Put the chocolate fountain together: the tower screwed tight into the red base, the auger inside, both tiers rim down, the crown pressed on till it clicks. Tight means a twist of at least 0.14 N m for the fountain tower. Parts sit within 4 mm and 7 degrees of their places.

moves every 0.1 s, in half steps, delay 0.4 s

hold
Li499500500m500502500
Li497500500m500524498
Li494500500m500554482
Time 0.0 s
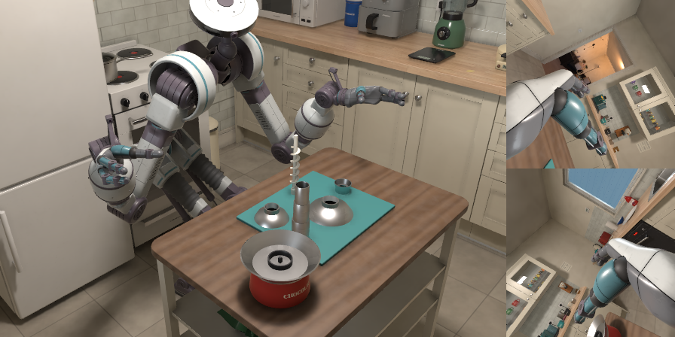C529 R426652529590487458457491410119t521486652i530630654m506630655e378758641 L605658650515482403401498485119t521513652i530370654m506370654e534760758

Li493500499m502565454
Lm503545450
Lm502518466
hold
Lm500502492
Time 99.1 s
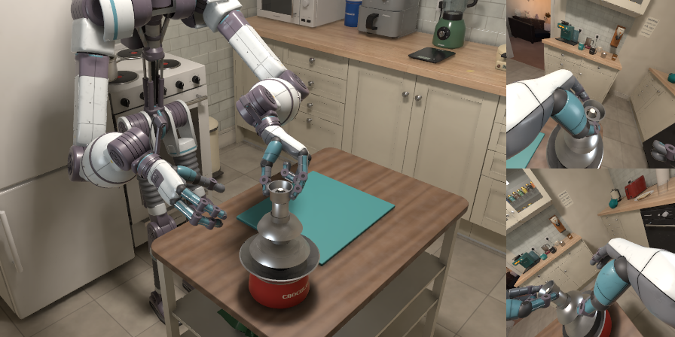C529 R475658491588547504504500400100t521497653i530618655m506618655e366690596 L514655500479567429405503531027t521476653i522414655m509444579e526654656

L500512500
L502514501
L500512500
L499514502
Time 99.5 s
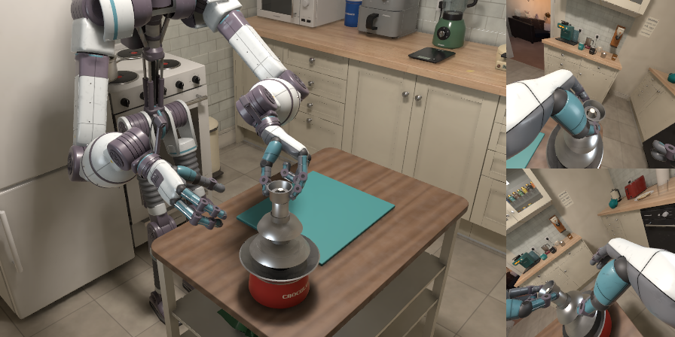C529 R475658491588547504504500400100t521497653i530618655m506618655e366690596 L514656500478566428405502531027t521476653i522414654m509444579e525654656

L497512501
L498510499
L498510499
L497514501
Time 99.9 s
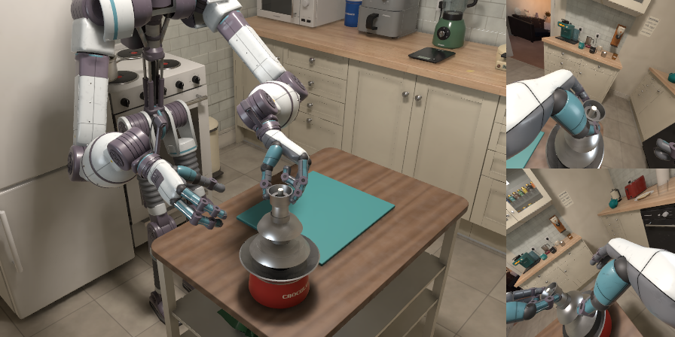C529 R475658491588547504504501400100t521497653i530618655m506618655e366690596 L514659500478566428405502531027t521476653i522414654m509444579e525656657

L498514499
L498514499
hold
hold
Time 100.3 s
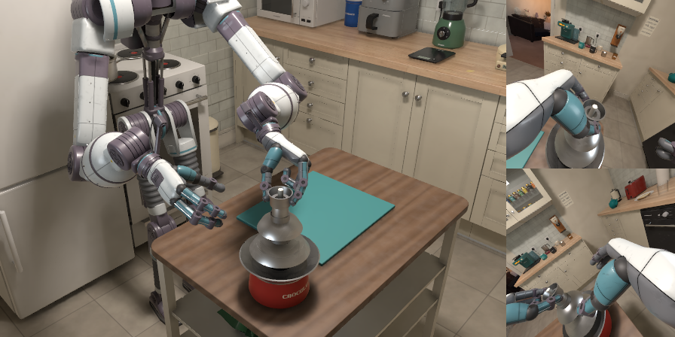C529 R475658491588547504504500400100t521497653i530618655m506618655e366690596 L514659501478566428405502531026t523476653i522413654m509444579e524656657

L498504499
L498498499
L498496499
L498494499e504490498
hold
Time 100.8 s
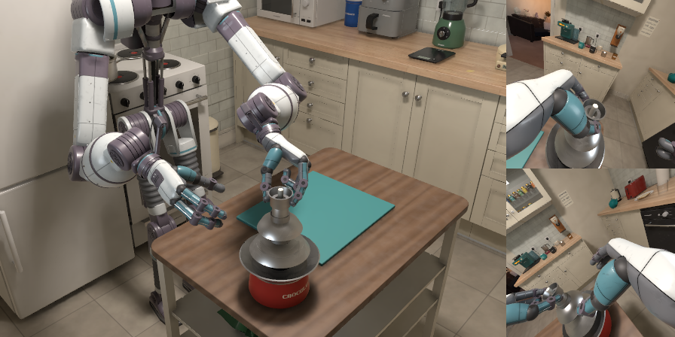C529 R475659491588547504504501400100t521497653i530618655m506618655e366690596 L514660501478566428405502531026t523475653i522413654m509444579e524656657

hold
hold
hold
L497500501t501484497i503517496
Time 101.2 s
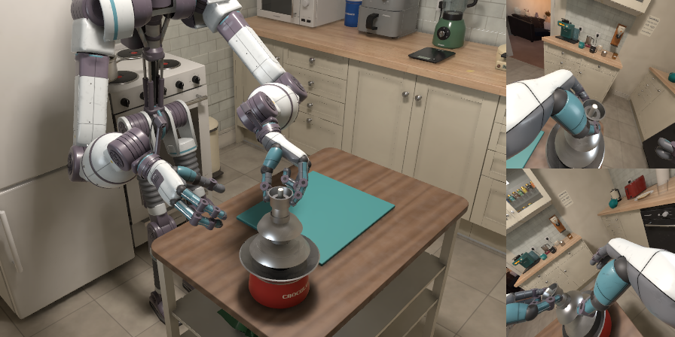C529 R475658491588547504504500400100t521497653i530618655m506618655e366689596 L514659500478566428405502531026t522475653i522413654m509444579e525655657

L497502501t501495499i501506499
Lt500501500i500499500
hold
Lt500501500
L501502503t500501500i500501500
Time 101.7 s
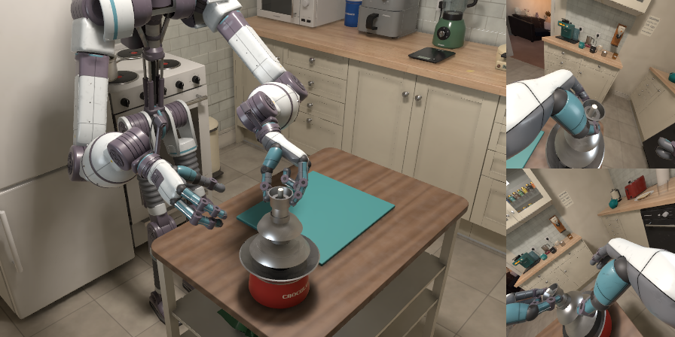C529 R475658491588547504504500400100t521497653i530618655m506618655e366689596 L514659500478566428405502531027t521476653i522412655m509444579e525655657

L505498515t501503500i500498500
L510490530t500506500i499493500m500501504
L516480553t500508500i499488500m500500507
L523472569t500509500i500488500m500500507e538504552
L524466574t500510500i500490500m500500507e545498557
L525460575t500510500i500491500m500501506e543494556
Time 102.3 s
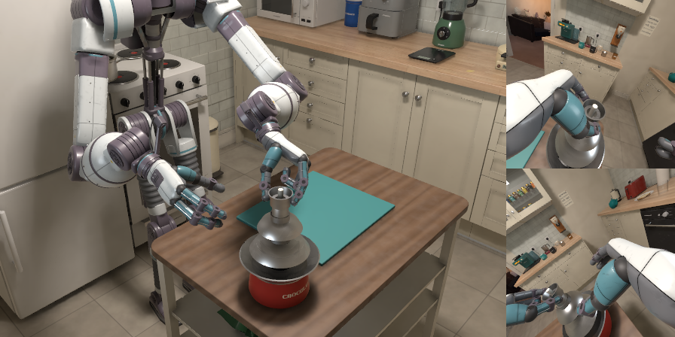C529 R475658491588547504504501400100t521497653i530618655m506618655e366689596 L514659502478566428405502531032t522479653i522409655m509444579e526656659

L522460573m500501505e538494555
L521460568t500503500e534492550
L516470553e527492539
L512478536m500500501
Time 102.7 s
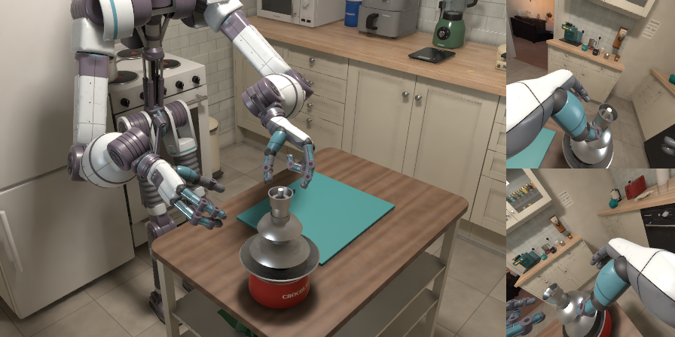C529 R475658491588547504504500400100t521497653i530618655m506618655e366690596 L519652517478566428405502531050t521490653i521394655m509445588e535657671

L507490519
hold
hold
hold
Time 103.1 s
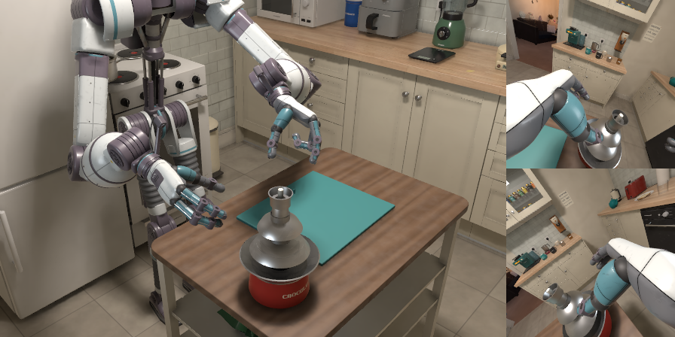C529 R475658491588547504504500400100t521497653i530618655m506618655e366690596 L523645530478566428405502531057t521495653i521390655m509446592e540655680

hold
hold
hold
hold
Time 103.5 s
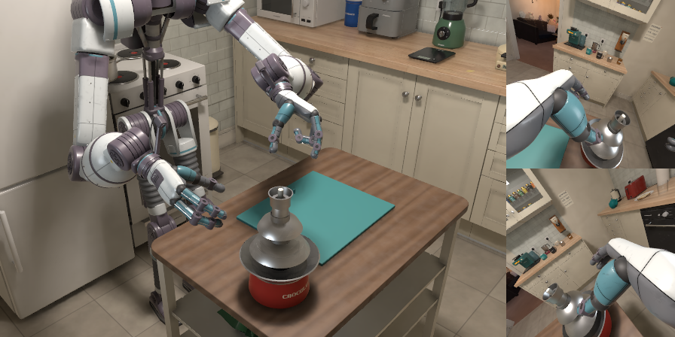C529 R475658491588547504504501400100t521497653i530618655m506618655e366690596 L523644531478566428405502531057t521495653i521390655m509446593e541655681

hold
hold
hold
hold
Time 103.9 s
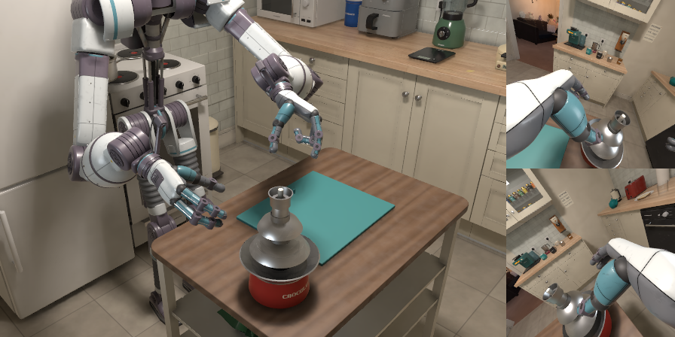C529 R475658491588547504504500400100t521497653i530618655m506618655e366690596 L523644531478566428405502531057t521495653i521390655m509446593e541655681

hold
hold
hold
hold
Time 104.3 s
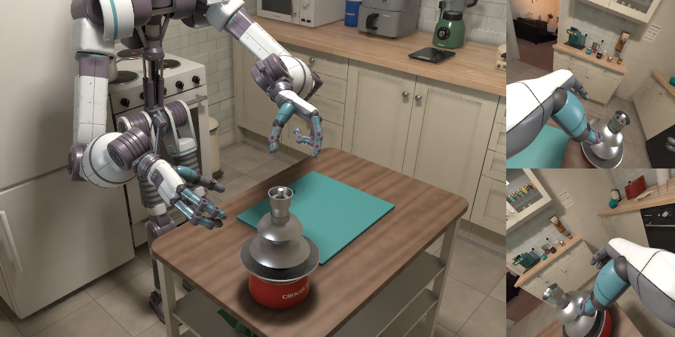C529 R475658491588547504504501400100t521497653i530618655m506618655e366690596 L523644531478566428405502531057t521495653i521390655m509446593e541655681

done
